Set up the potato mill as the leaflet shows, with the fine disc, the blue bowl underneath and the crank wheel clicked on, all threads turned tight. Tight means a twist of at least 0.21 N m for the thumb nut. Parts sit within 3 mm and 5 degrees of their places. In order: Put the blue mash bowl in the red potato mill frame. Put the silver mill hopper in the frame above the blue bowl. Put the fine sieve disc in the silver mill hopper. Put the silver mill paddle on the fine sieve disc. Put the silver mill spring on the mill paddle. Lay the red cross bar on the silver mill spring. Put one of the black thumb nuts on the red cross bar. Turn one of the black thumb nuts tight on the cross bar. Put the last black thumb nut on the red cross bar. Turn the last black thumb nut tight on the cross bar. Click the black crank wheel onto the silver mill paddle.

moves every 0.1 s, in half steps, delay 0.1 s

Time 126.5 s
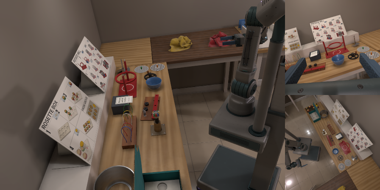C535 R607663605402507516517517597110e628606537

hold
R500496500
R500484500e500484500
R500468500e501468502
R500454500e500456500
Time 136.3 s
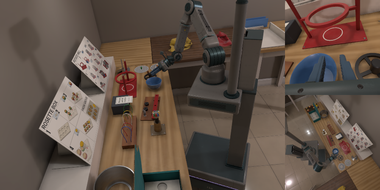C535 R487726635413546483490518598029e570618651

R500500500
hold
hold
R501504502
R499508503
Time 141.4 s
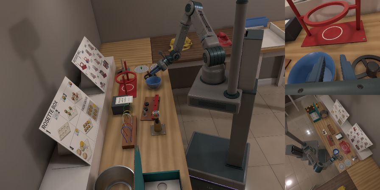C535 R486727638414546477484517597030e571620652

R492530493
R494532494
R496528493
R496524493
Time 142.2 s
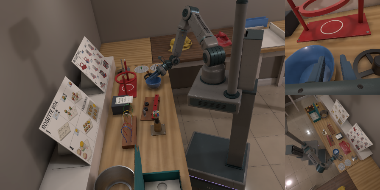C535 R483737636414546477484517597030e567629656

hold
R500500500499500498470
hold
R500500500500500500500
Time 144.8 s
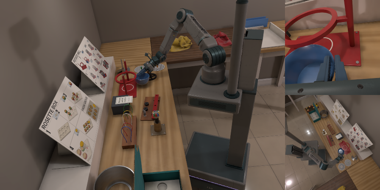C535 R460732646416546472478518596009e556631654

R463502489505500497500
R461504488505500497500
R459504489505500497500
R462504490
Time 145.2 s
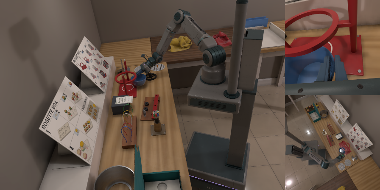C535 R453733644417549474478514597009e551632652

R467502491502502499500
R473502493
R478504494
R485506497
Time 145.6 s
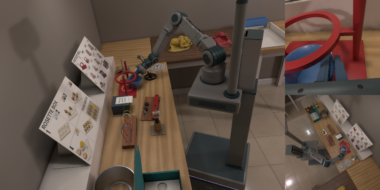C535 R445734642417550475479512597009e546634651

R493506500
hold
hold
hold
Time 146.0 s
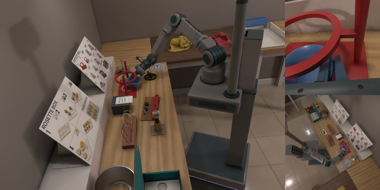C535 R443735642417551476479512597009e544635651

R499500498500498500517
hold
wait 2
R503498501
R506496503
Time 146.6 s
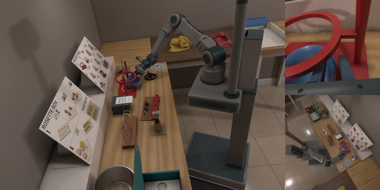C535 R443735642417550475478512597026e544635651

R515490505
R523484508
R531478510500500500503
R538476510
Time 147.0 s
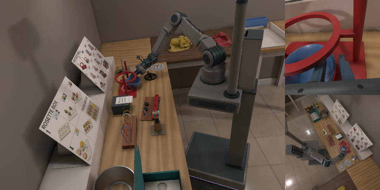C535 R446733643417550475478512597026e546633651

R544478504500500500507
R550486499502500499500
R557494490504500500512
R561500485504500500500
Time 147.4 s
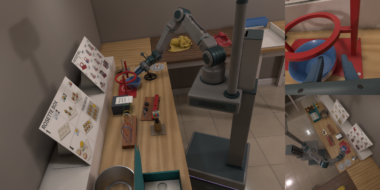C535 R455729644417551475478512597036e552627650

R557506478504498500510
R544512477506498499500
R528522472509498495508
R510532469510498494500
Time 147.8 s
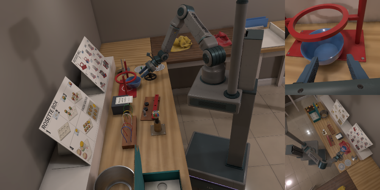C535 R466730640418552477478508597058e557623650

R493532467510498494504
R481526472510498497500
R478518478507500496500
R474510487503500498500e477508492
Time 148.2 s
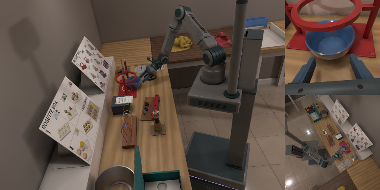C535 R466736634420556480477502597070e551624648

R469502490e484508496
R467500491
R468500493
R470500492
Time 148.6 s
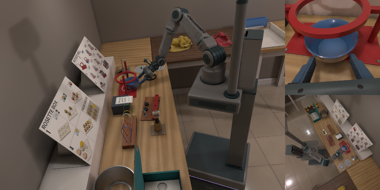C535 R460737632420557481477500597070e547626647

R470500492
R473500493
R476500495
R482498497
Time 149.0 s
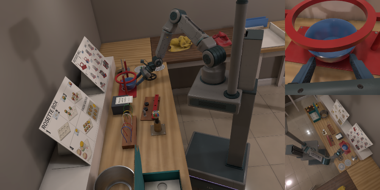C535 R454737630420557481477500597070e543627645

R489498497
R492498498
hold
hold
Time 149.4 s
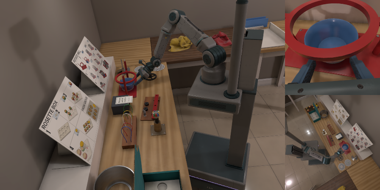C535 R451737630420557481477500597070e542628645

hold
R505500501
R515498503500500500495
R530490508
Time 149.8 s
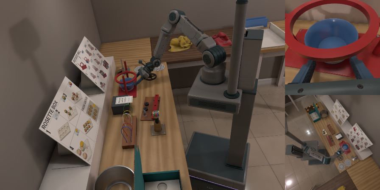C535 R451737630420557481477500597070e542628645

R541482511500500500490
R548478511
R547476510500500500495
R537480508
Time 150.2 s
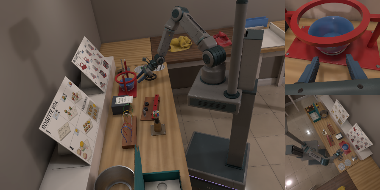C535 R460734632420557481477500597050e547623645

R524486505e525486504
R510494501
hold
hold
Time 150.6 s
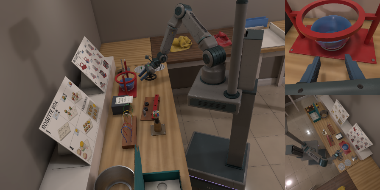C535 R464731633420557481477500597050e552620646

hold
R504492495
R507482489500498500500
R513466474499496498500
R519454461496494498496
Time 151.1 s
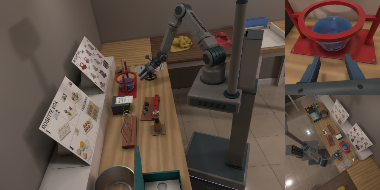C535 R465729632420557481477500597050e553618645

R522438446495490499500
R524428433494488497495
R519420422494486497500e536434451
R513418411495486496500e534436443
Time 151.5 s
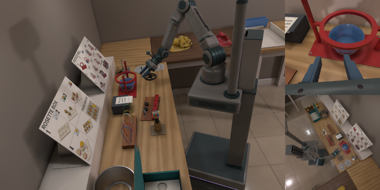C535 R469718621423558474471504596045e558608638

R505420402494484494500
R498422393494484494497
R486430388494482494500
R478436386495482496500
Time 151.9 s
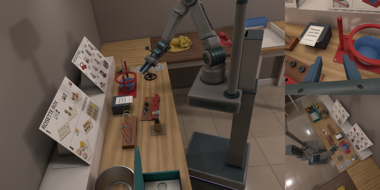C535 R471701602428560464461508592042e564595625

R466444386495484496500
R459452385497484495500e476486459
R450460383497484495500
R445468386497484495497
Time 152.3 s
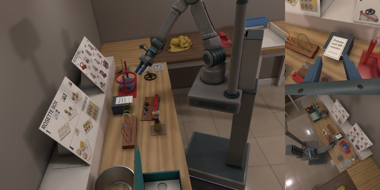C535 R465690578435561455451512586042e561589613

R444472387498486497500
R445476386498488497500
R448478387498492497500
R451482388499494498500
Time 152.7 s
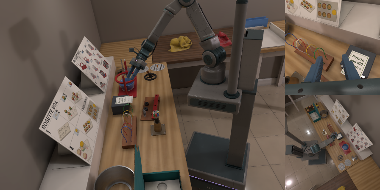C535 R453684554443563447443515581039e551590606

R454486386499496498500
R456488384499498498497
R461490381497500499500
R466494381497502499500
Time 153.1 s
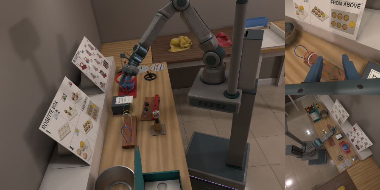C535 R444681531446563445440517578036e539592594

R470498381497506499500
R473500379498508501500
R479506376497512502500
R481512377497514502500
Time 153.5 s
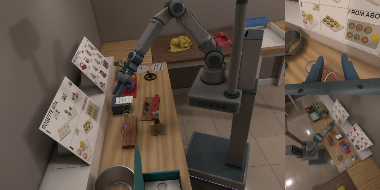C535 R437680506444562445443519580036e531595579

R482518378494516501500
R485524375494518501500e443558443
R483534380494520501500e444566435
R486542381492518502500e447572425
